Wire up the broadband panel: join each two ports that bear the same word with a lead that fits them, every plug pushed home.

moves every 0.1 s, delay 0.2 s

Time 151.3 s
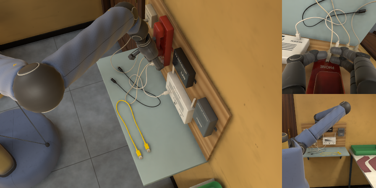C557 R515768466526594520450496587006t500484659i515513660m485513661e438655359

R500496501
R500494501
R500493501
R501493501
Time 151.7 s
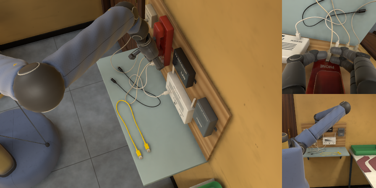C557 R515768466526594520450496586006t500484659i515513660m485513661e438655360

R502494501
R502495501
hold
Rt500504498m500497498
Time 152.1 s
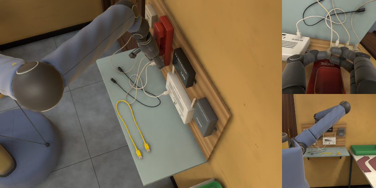C557 R516766467526594520450496587005t500484659i515512660m485512661e437654360

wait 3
R499498500t500502499i500499500m500498499
Rt500500499i500499500m500499500
Rt500498500i500502500m500502500
R498499499t500497500i500503500m500503500
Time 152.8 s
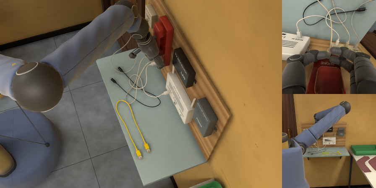C557 R516766467527594520450496587005t500484659i515512660m485512661e437654360

R496500499498500502500t500496500i500505500m500505500
R494501498497501502500t500495500i500505500m500507500
R494501498496501502500t500497500m500505500
R493500498497501502500t500499500i500503501
